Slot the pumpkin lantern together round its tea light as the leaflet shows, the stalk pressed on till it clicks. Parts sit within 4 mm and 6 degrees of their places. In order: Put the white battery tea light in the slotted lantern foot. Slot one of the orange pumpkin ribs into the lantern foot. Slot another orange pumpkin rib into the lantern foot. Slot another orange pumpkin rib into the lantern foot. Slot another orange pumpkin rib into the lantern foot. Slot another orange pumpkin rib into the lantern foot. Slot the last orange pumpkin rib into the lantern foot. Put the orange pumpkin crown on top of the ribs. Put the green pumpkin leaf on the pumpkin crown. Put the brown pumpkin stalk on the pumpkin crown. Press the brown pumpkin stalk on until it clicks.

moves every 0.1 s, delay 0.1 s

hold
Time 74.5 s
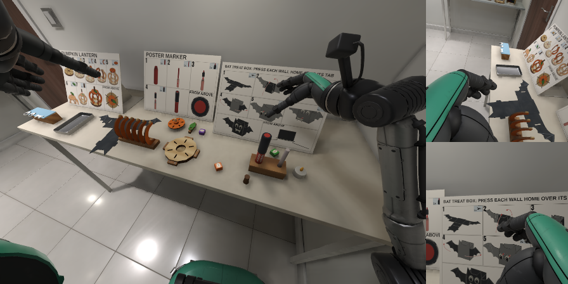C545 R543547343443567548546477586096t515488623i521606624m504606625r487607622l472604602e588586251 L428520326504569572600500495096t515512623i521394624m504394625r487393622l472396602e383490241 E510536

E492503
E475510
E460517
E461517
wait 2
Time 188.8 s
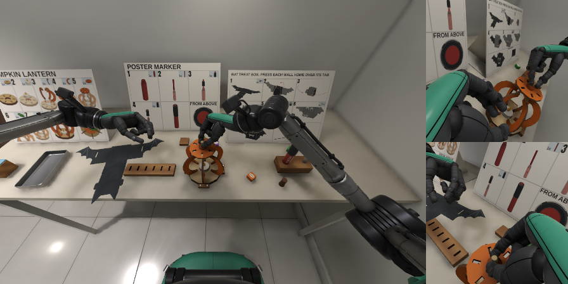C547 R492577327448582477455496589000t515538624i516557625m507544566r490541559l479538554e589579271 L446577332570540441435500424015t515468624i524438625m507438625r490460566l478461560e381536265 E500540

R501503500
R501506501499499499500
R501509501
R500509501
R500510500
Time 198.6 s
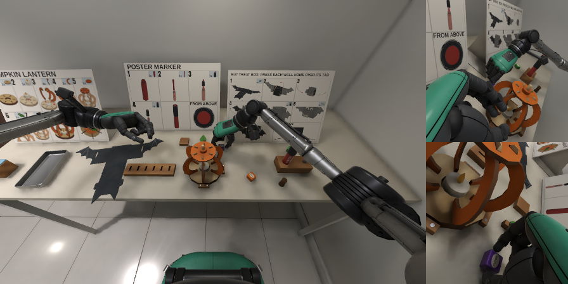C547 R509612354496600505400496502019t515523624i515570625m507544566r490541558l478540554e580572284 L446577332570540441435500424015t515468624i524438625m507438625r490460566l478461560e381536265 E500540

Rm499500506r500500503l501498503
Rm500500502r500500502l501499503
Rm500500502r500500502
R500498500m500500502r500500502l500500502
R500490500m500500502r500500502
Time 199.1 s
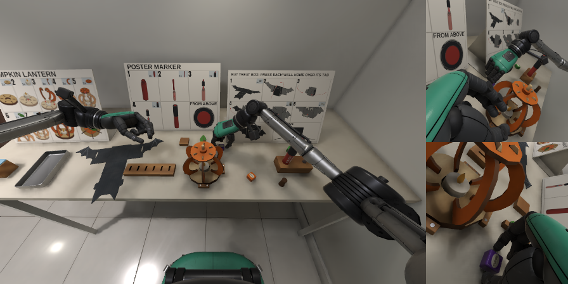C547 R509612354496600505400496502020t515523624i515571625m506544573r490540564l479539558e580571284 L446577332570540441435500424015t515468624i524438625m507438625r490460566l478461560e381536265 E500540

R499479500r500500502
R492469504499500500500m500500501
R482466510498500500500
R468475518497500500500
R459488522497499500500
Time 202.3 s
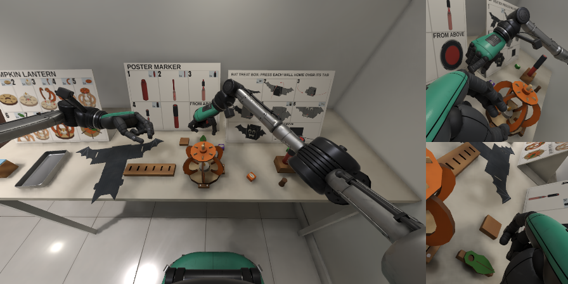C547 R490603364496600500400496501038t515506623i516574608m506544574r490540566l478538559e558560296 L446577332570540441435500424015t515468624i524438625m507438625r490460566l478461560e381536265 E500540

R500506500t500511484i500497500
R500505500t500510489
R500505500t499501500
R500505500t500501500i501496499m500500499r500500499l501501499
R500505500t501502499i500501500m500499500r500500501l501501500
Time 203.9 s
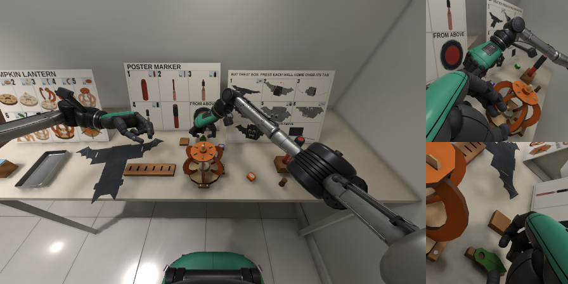C547 R489610362496600501400496501020t516523606i517572607m506544574r490540566l478539560e558564294 L446577332570540441435500424015t515468624i524438625m507438625r490460566l478461560e381536265 E500540

R499513497
R500513498
hold
R500502500
R500499500500500500500
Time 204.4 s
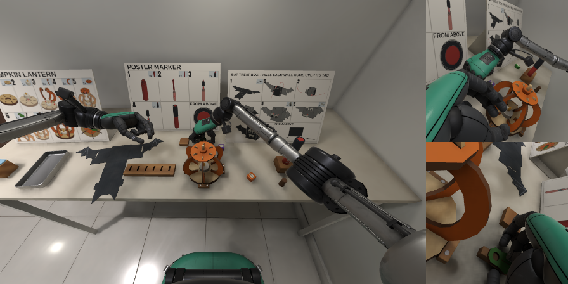C547 R489616361496600500400496501020t516523606i517572607m506544574r490540566l478539560e558565293 L446577332570540441435500424015t515468624i524438625m507438625r490460566l478461560e381536265 E500540

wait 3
Rt501505500i500495500
hold
hold
Ri500495500
hold
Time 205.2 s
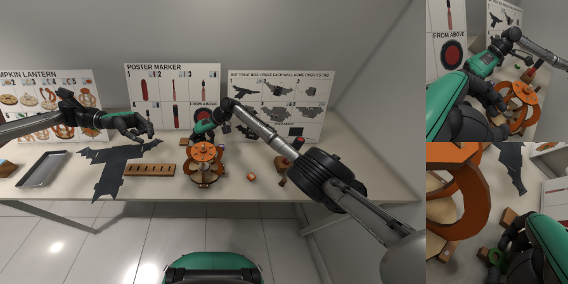C547 R489616361496600500400496501013t517527606i517567607m506544574r490540566l478539560e558565293 L446577332570540441435500424015t515468624i524438625m507438625r490460566l478461560e381536265 E500540

Rt500501500i500495500
Rt500503500i500495500
hold
Rt500500499i500499499
Rt501502499i501497498m500500497r500500497l501500497
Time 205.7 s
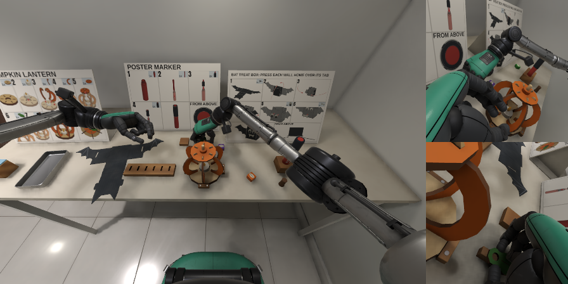C547 R489616361496600500400496501010t517528607i518562608m506544574r490540566l478539560e558565293 L446577332570540441435500424015t515468624i524438625m507438625r490460566l478461560e381536265 E500540

hold
R500500500t500504499i500496499m500500497r500500497
Rm500500497r500500497l500500497
Ri501495498m500500497r500500497
Rm500500497r500500497
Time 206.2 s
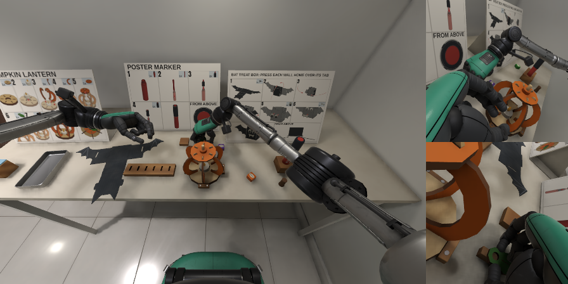C547 R489616361496600500400496501008t518530606i518562608m506544569r490540561l479539555e558565293 L446577332570540441435500424015t515468624i524438625m507438625r490460566l478461560e381536265 E500540

Rl501499499
hold
Ri500496499
hold
hold
hold
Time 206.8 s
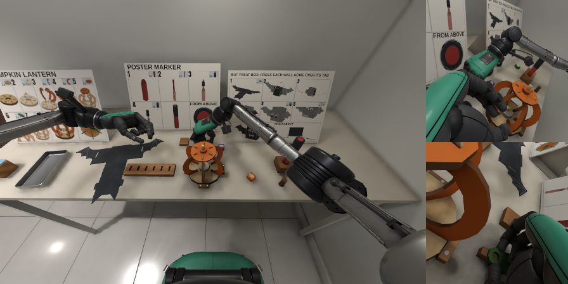C547 R489616361496600500400496501008t518530606i518563608m506544567r490540560l479538554e558565293 L446577332570540441435500424015t515468624i524438625m507438625r490460566l478461560e381536265 E500540

hold
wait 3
R500492500500501500500
R500483500500503500500
R500474500500511500500
R501471497500520500500
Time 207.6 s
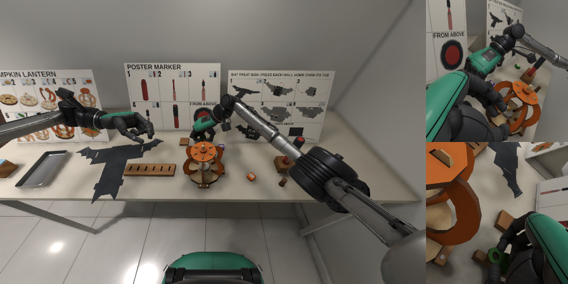C547 R489610361496600501400496508008t518530606i518563609m506544567r490540560l479538554e561565293 L446577332570540441435500424015t515468624i524438625m507438625r490460566l478461560e381536265 E500540

R501468494500526501500
R501467492500528501500
R501467489500529501500
R501468486500529500500
R501469484500530500500
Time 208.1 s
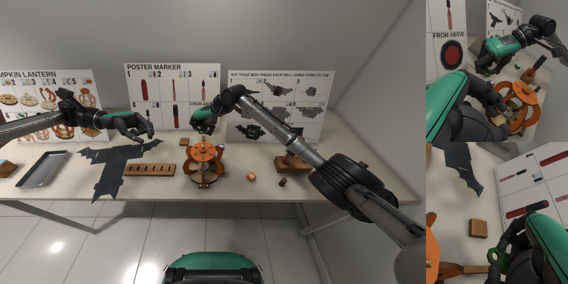C547 R489593357497600503417496555008t518530606i518563609m506544567r490540560l479538554e573568289 L446577332570540441435500424015t515468624i524438625m507438625r490460566l478461560e381536265 E500540

R502469482500530500500
R503470480500529500500
R503471479500529500500
R502474478500529500500
R503478475499530500500
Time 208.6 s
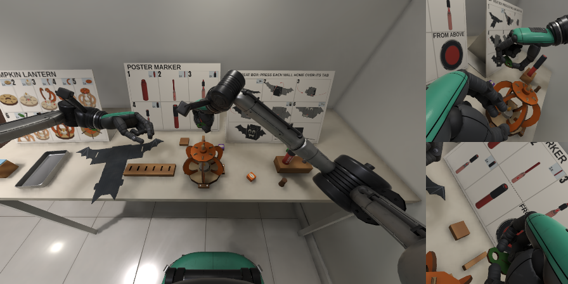C547 R491578347498600505457494590008t518530606i518563609m506544567r490540560l479538554e573567289 L446577332570540441435500424015t515468624i524438625m507438625r490460566l478461560e381536265 E500540

R503484472499530499500
R504489470499529499500
R503495472499525499500e486497505
R502500475499522499500e494485510
R501503478499520499500e508457521
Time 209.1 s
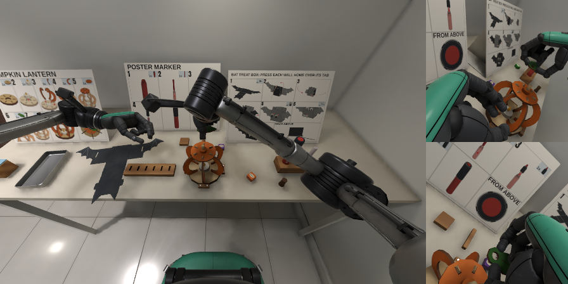C547 R493573332500600506504494600008t518530606i518563609m506544567r490540560l479538554e567566292 L446577332570540441435500424015t515468624i524438625m507438625r490460566l478461560e381536265 E500540

R502509483499522499500e511438526
R504516489498523499500e504439521
R503519495498517499500e498461511
R501516498499509499500e497481505
R501509499499504500500e498493502
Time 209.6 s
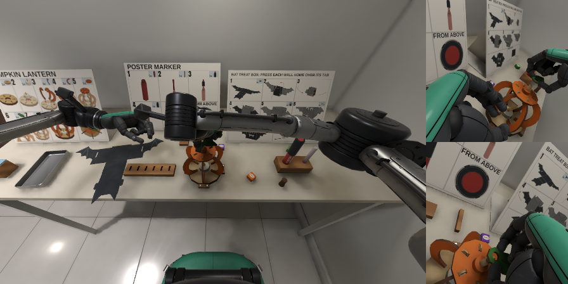C547 R494580327503600505535494593008t518530606i518563609m506544567r490540560l479538554e569543300 L446577332570540441435500424015t515468624i524438625m507438625r490460566l478461560e381536265 E500540

hold
hold
R500500500
R500501500
R500502500500499499500
R501504500501499499500e501494501
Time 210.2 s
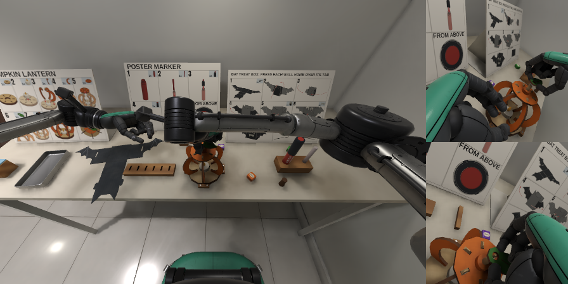C547 R494581327503600505536495593008t518530606i518563609m506544567r490540560l479538554e569542300 L446577332570540441435500424015t515468624i524438625m507438625r490460566l478461560e381536265 E500540

R501505500502499499500e502491501
R501505500e502491501
R500505500500499500500e501492501
R500505499e501494501
R500502500
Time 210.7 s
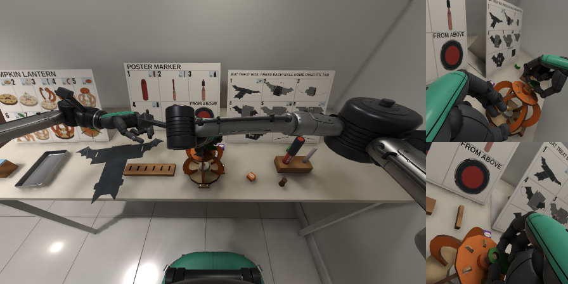C547 R494584327504600506534493594008t518530606i518563609m506544567r490540560l479538554e569538301 L446577332570540441435500424015t515468624i524438625m507438625r490460566l478461560e381536265 E500540

hold
hold
hold
R500503499
R501506499e501496500
R501507500e501493500
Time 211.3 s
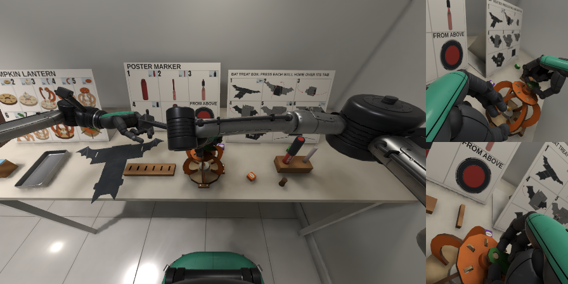C547 R494585327504600506534493594008t518530606i518563609m506544567r490540560l479538554e570538301 L446577332570540441435500424015t515468624i524438625m507438625r490460566l478461560e381536265 E500540

R500506500e501492501
R500504499
hold
Ri501496498
hold
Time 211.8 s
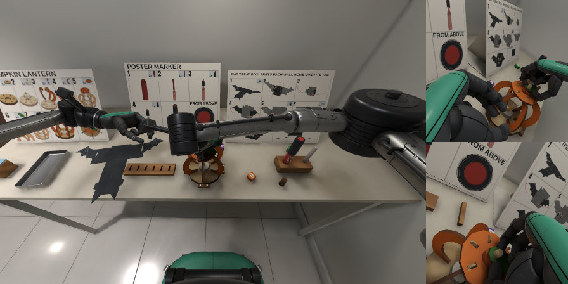C547 R494587327504600506534493594007t518531605i517563609m506544567r490540560l479538554e570535301 L446577332570540441435500424015t515468624i524438625m507438625r490460566l478461560e381536265 E500540

Lm500500501
Lt500505501i500493502m499503498
Lt500518503i498479504m498514486
Lt500533501i497467501m499520467
Lt500536498i494467497m501512460
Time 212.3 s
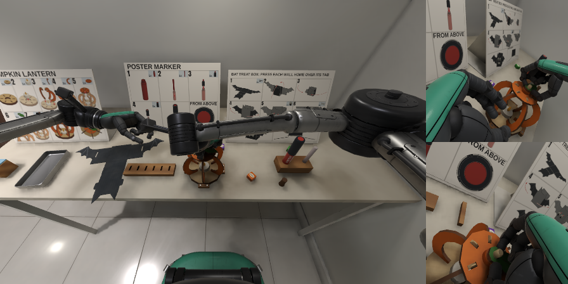C547 R494587327504600506534493594007t518532605i518564609m506544567r490540560l479538554e570536301 L446577332570540441435500424028t515479627i523423629m505448615r490460566l478461560e381536265 E500540

Lt501527496i495477495m501503468
Li495489497m501499483
Lm500500493
Li498498499
Ri501497498 Lt500493501i499502500
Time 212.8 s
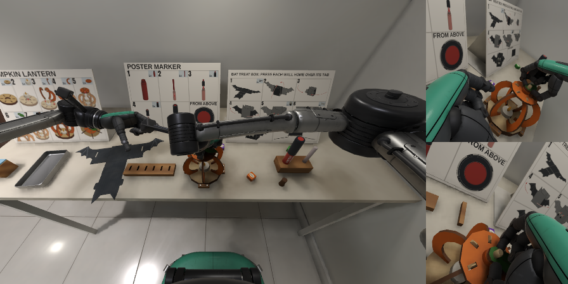C547 R494587327504600506534493594007t518532605i518564609m506544567r490540560l479538554e570536301 L446577332570540441435500424071t515512623i516395624m506456575r490460566l478461560e381536265 E500540

Ri500499500 Lt499487501i499508501
Rt500499500i500501500 Lt500485501i500513501
Rt500498500 Lt500487500i500515501
Rt500497500i500501499 Lt500487500i500514500
Rt500497501i500502500 Lt500486500i500513500
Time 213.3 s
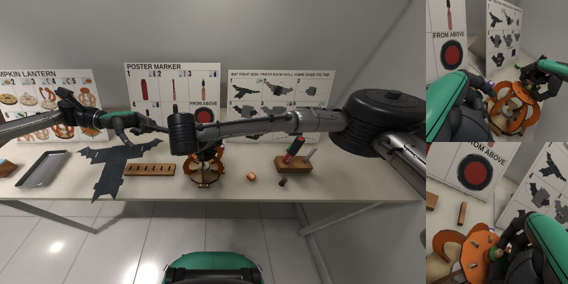C547 R495587327504600506534493594009t518530605i518566609m506544567r490540560l479538554e570536301 L446577332570540441435500424046t515494624i515411625m506456575r490460566l478461560e381536265 E500540

R500500500t499494501i499506499m500500501r500500501l500500501 Lt500485500i500512500
Rt499493501i499507499m500500504r500500503l500500503 Lt500488500i500512500
Ri499505499m500500505r500501503 Lt500499500i500504500m500500499
Ri500502500m500500505r500501503l500500503 Lt500489498i501513498m500500497r500500498l501500498
Rt500499501r500500503l500501503 Lt500499500i500503500m501500500r500500501l501500500
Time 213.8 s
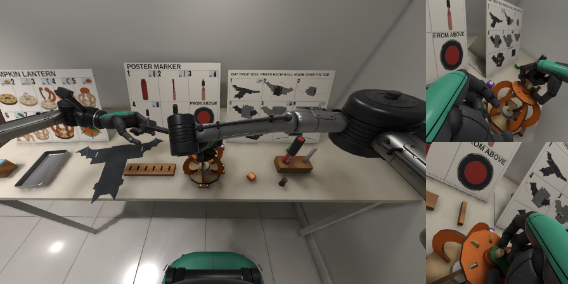C547 R495587327504600506534493594021t517522606i517573608m506544572r490540563l479538557e570536301 L446577332570540441435500424022t515479624i515426625m506456574r490460566l478461560e381536265 E500540

Ri500499500l500500501 Lt500494499i500506499m500500501r500500499
Rr500500502l500501501 Lt501486496i501515496m500500498r500500498l500500498
Rl500500501 Lt500502501i500498501m500500501r500500501l500500501
Rm500500501 Lm500500501r500500501l500500501
hold
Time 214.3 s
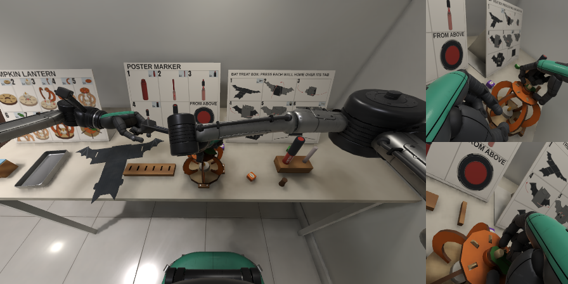C547 R494587327504600506534493594021t517522606i517572608m506544574r490540566l479539559e570536301 L446577332570540441435500424008t515470623i516436624m507457573r490460565l479461559e381536265 E500540

R500498500
R500490500e501488501 Lt500501500
R501480500501499502500e504478500 L502499499
R503475500501493506500e520480496 L510497497501498501500
R508476501501486512500e540490489 L520495494501495502500e494501488
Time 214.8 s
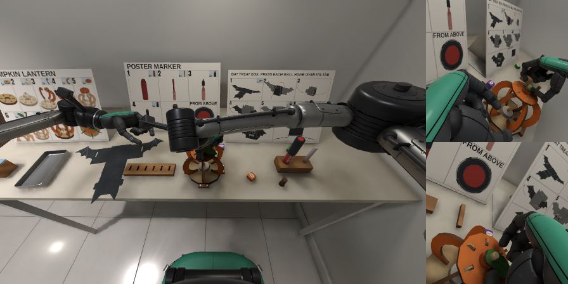C547 R495582327502600507533493594021t517522607i517572608m506544575r490540566l479539560e573529301 L447577332570540441435500424017t515476625i516430626m506457574r490460566l479461560e380535264 E500540

R516482503501481516500e560505479 L535492490502491504500e491503481
R524488506500478519500e572514466 L547489487503489506500
R531494508498476520500e575515453 L555487484504487506500
R535499509498476520500e569511445 L558487483504486506500
R534502509497478518500 L555489484504486506500
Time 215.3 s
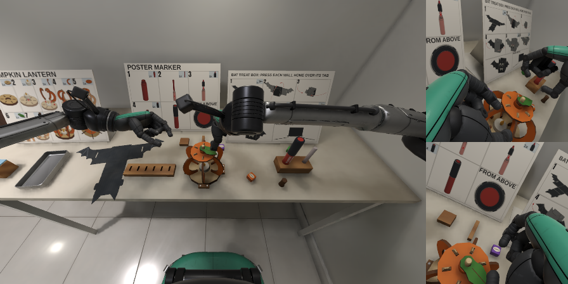C547 R504575330470595500497499600021t517522607i517572608m506544575r490540566l479539560e606534282 L469573327575549456450499413018t515476625i516430626m506457574r490460566l479461560e377534257 E500540

R531502509496480517500 L550491486503487506500
R526502509496483515500 L543494488503489505500
R520502509496487512500 L534497490502492503500
R516503507496490509500 L528499492501494502500
R515503506497491508500 L525500493501494503500
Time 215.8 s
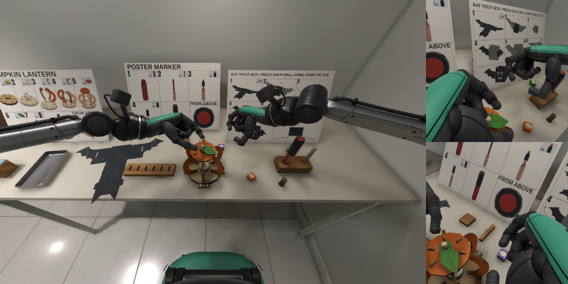C547 R516576333449584481467501594021t517522607i517572608m506544575r490540566l479539560e618536267 L492570321577558473468500405018t515476625i516430626m506457574r490460566l479461560e379527263 E500540

R515503506497491508500e502511494 L525501492501494504500
R518504507495488509500e499517497 L531503490501493504500e512515521
R521506508492485510500e495519502 L538506490501491505500e519528529
R523506509491483511500 L544507490502488505500e530529538
R526507510490481513500 L550511489502487506500e545527547
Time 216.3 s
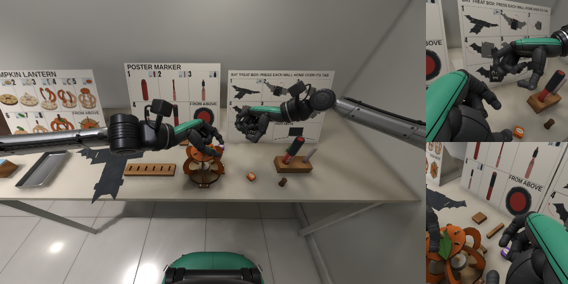C547 R526578336442572462447502585021t517522607i517572608m506544575r490540566l479539560e617543267 L509572316574565484480500402018t515476625i516430626m506457574r490460566l479461560e389534277 E500540

R527507511490480514500 L556515487501486507500e561527552
R523506509491483512500 L559518486501485508500e576525550
R516505506493487509500 L558520485502485508500e585523541
R508502502497493505500 L556524485502485508500e590521529
R502501500499497501500 L553530486501484509500e589521516
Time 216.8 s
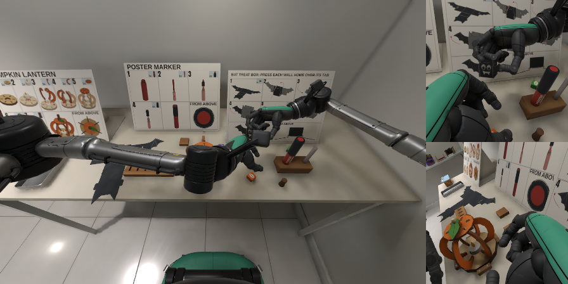C547 R537580339444552436425500566021t517522607i517572608m506544575r490540566l479539560e608550275 L538581310567574504505501400018t515476625i516430626m506457574r490460566l479461560e427547299 E500540

L545537491500485509500e578520503
L534543496500486508500e562520494
L522538501500491505500
L513527503500496503500e521517491
R499499500 L505514503e508512494
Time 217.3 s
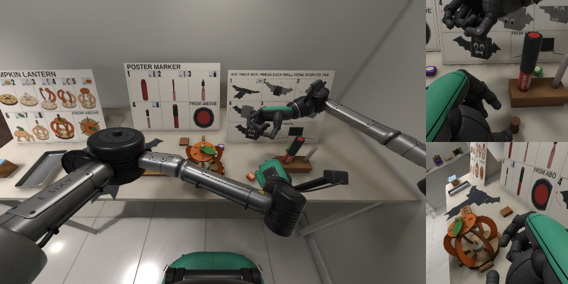C547 R537580339445552435424500565021t517522607i517572608m506544575r490540566l479539560e608550276 L556599307556581518526503404018t515476625i516430626m506457574r490460566l479461560e455557297 E500540

L501505500e502505497
hold
hold
hold
hold
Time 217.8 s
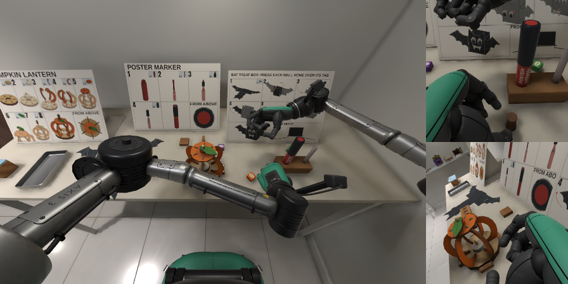C547 R537580339445552435424500565021t517522607i517572608m506544575r490540566l479539560e608550276 L557602308555582518527503404018t515476625i516430626m506457574r490460566l479461560e456558297 E500540

hold
L499500501500499500500
hold
L500500500
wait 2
L502506503e500508496
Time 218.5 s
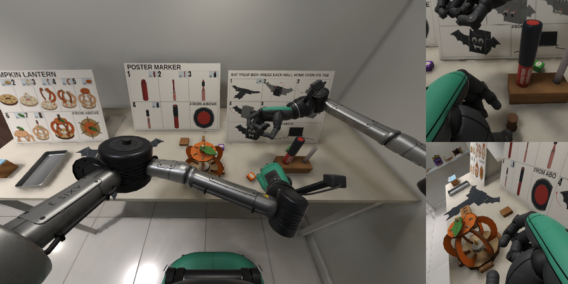C547 R537580339445552435424500565021t517522607i517572608m506544575r490540566l479539560e608550276 L557602308555582518527503404018t515476625i516430626m506457574r490460566l479461560e456558296 E500540

L505513506e500517492
L507516507e501522489
L508516506e503521488
L509515505e504520487
L508513503e505518487
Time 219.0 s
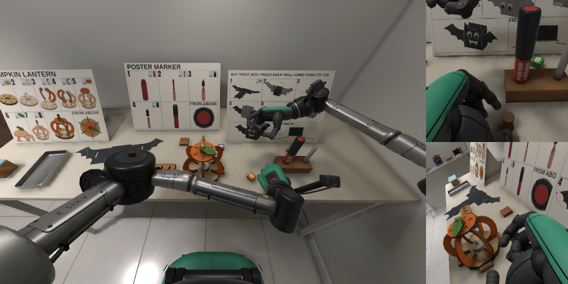C547 R537580339445552435424500565021t517522607i517572608m506544575r490540566l479539560e608550276 L560609311554582518527503404018t515476625i516430626m506457574r490460566l479461560e457568291 E500540

L505507501e503511492
hold
hold
hold
Lt500494500i500506500
L500500500
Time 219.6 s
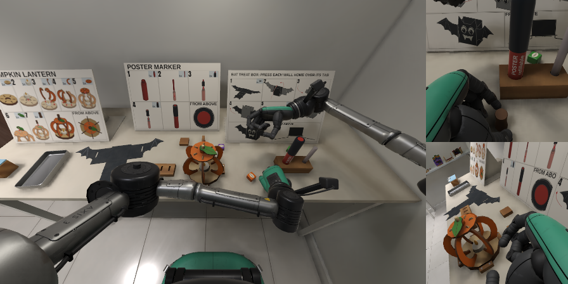C547 R537580339445552435424500565021t517522607i517572608m506544575r490540566l479539560e608550276 L562612311555582518527503404016t515475625i516431626m506457574r490460566l479461560e458571289 E500540

Lt500494500i500506500
Lt500495500i500506500
Lt500495500i500506500
Lt500495500i501507500
Lt500497499i500505499
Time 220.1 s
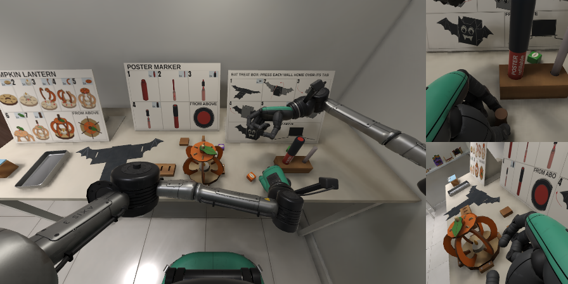C547 R537580339445552435424500565021t517522607i517572608m506544575r490540566l479539560e608550276 L562612311555582518527503404005t515468625i516439626m506457574r490460566l479461560e458571289 E500540

Lt501491497i502510496m500500498r500500498l500500498
Lt501484494i502516493m500500497r500500497
Lt502481493i503517493m500500497r500500497l501500497
Lm500500497r500500497
Lm500500497r500500497l501499497
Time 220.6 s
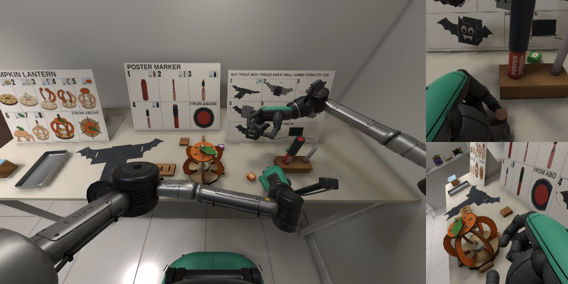C547 R537580339445552435424500565021t517522607i517572608m506544575r490540566l479539560e608550276 L562612311555582518527503404003t515467624i516441625m506456571r490460563l479461557e458571289 E500540

Lt502483494m500500497r500500497
Lm500500497r500500497l500500498
Lm500500497r500499497l500500498
hold
Lm500500497r500499498l500499498
hold
L500499499
Lm500499498r499499499l500499499
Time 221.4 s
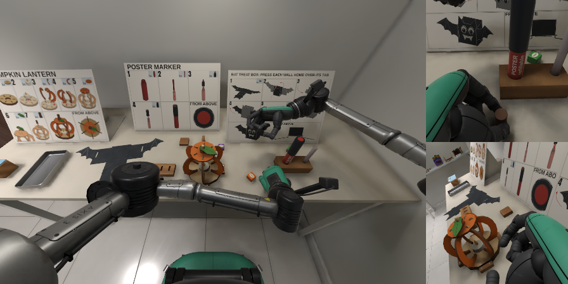C547 R537580339445552435424500565021t517522607i517572608m506544575r490540566l479539560e608550276 L562612311555582518527503404003t515467624i516441625m507456564r490459557l479459552e458571289 E500540

hold
hold
L500500500r500499499l501501501
hold
hold
Ll501501501
hold
Ll501501501
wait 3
L500490500500501500500e498504498
L498480500500503500500e494505497
L490470502500507500500
